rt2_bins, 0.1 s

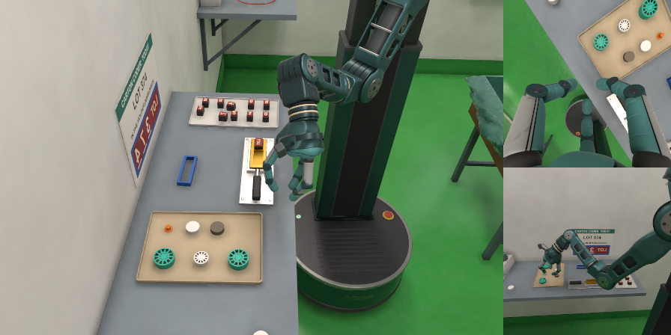R 469 -329 176, 26 -20 -95, -89 -43 -15, 35, tips 0 -26 152, 22 13 153, -22 13 153. Base. Camera 1110 -419 857, -72 1 -70, 2 100 0

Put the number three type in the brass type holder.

0 128 128 128 128 128 128 193 128 128 128 128 128 128 128 128 128 126 128 128
